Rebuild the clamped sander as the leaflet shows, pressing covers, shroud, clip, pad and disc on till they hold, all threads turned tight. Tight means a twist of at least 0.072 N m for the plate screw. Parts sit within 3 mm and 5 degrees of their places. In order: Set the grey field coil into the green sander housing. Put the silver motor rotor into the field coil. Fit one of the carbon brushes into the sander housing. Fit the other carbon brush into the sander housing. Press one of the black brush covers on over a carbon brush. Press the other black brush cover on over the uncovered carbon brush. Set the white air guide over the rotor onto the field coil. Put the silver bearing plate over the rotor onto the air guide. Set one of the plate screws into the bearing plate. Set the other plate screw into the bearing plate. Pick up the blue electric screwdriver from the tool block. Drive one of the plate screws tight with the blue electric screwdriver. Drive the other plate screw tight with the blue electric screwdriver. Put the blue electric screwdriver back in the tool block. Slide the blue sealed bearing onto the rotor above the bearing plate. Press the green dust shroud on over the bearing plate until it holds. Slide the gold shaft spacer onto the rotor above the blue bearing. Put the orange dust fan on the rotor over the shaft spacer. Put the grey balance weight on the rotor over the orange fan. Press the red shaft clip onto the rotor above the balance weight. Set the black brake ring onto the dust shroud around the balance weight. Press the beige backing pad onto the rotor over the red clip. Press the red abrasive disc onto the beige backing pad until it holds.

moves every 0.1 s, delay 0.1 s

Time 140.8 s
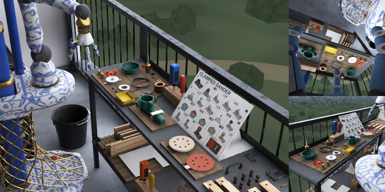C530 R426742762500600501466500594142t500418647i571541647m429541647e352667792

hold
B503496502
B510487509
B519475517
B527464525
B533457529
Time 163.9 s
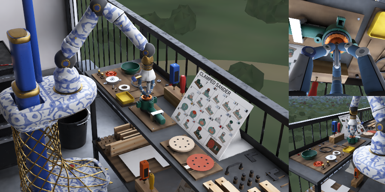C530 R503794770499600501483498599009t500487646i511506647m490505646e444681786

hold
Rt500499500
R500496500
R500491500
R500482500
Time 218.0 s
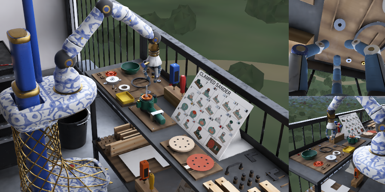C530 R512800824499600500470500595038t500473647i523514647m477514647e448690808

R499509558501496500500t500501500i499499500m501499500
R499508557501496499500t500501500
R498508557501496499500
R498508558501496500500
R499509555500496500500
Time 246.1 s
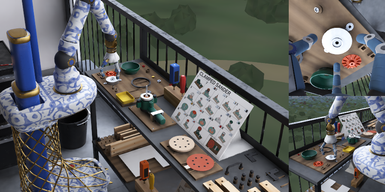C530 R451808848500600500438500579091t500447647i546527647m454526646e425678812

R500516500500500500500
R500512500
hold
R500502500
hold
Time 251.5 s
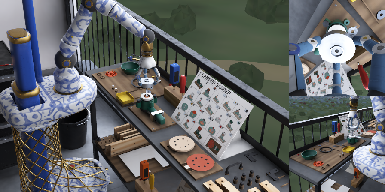C530 R503776770499600501577500564072t500457646i538522646m462522646e434675786

hold
R500505500
R500510500
R500513500
R500514500
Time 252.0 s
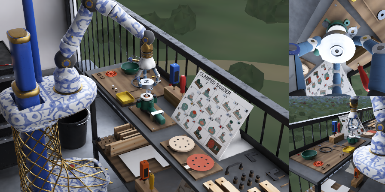C530 R503778770499600500577500564072t500457646i538522646m462522646e435676786

R500515500
R500516500i485493497
R500518500
R500520500
R500519500
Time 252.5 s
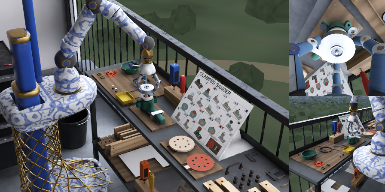C530 R503787770499600500577500564072t500457646i538523646m462522646e439678787

R499515500
R500512500
R500510500
R500510500
R500509500
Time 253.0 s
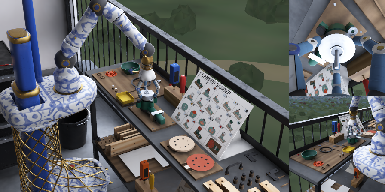C530 R503795770500600500577500564072t500457646i538523646m462522646e443681787

R500505500
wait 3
R500501500t500505499i493496499m507496499
Rt500499500i500500501m500500501
Ri501500500m499500500
Rt500499500i501501500m499501500
Rt500498500i502501500m499501500
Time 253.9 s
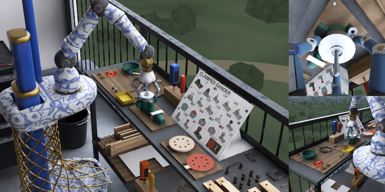C530 R503798770500600500577500564075t500455646i539523647m460522647e445682787

Rt500497500i502502500m498501500
Rt500493500i506503500m494504500
hold
Rm496503500
hold
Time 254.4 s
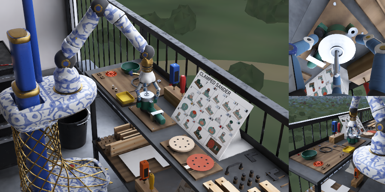C530 R503798770500600500577500564088t500448646i545526647m455526647e445682787

R500496500
R500489500
R500478500
R500467500
R500461500
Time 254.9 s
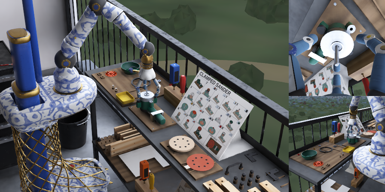C530 R503791770500600500577500564090t500448646i546526647m454526647e442680787

R500461500
R500471500
R500486500500500500500
hold
hold
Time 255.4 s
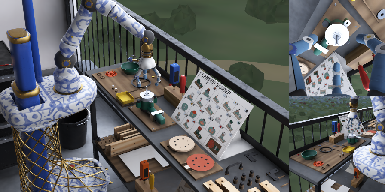C530 R503777770500600500577500564090t500447646i546526647m454526647e434675786

R500500500t500499500
Rt500495501i504502501m496502501
Rt500486503i512507502m488507502
Rt500478502i520511501m480511501
Rt500480500i521512499m480512499
Rt500485498m486508498
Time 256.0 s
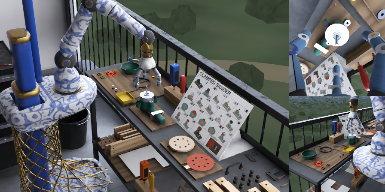C530 R503777770500600500577500564125t500429649i561535649m439535649e434675786

Rt500492498
hold
hold
R490506511t500505500i498499500m502499500
R479513523t500512500i493496500m507496500
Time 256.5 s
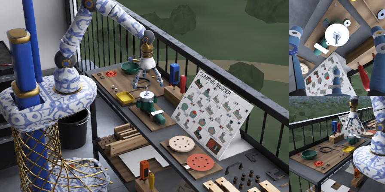C530 R503778770500600500577500564142t500418647i570541647m429541647e434675786

R471517533t500512500i491495500m510495500
R468519536t500509499i491495499m509495499
R466520537t500506499i492495499m509495499
R465520537t500505500i491495500m509495500
R466520537t500505500i490494500m510494500
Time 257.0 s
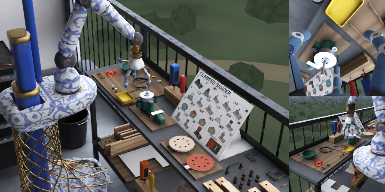C530 R487787788500600500577500564116t500434646i557533647m443533647e426672789

R467520537501500500500t500506500i490494500m510494500
R466520538t500507500i490494500m510494500
R466520537t500507500i490494500m510494500
R466521537t500508500i490494498m510494498
R468520536t500508500i490494494m510494494e497503519
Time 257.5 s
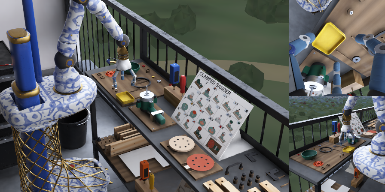C530 R469798807500600500577500564087t500443647i543525647m458524647e421671794

R473516531t500508500i490494490m510494490
R479512523t500508500i489494488m511494488
R488506512t500511494i490494491m510494491
Rt500512490i490495495m510495495
Rt500511489i491495499m509495499
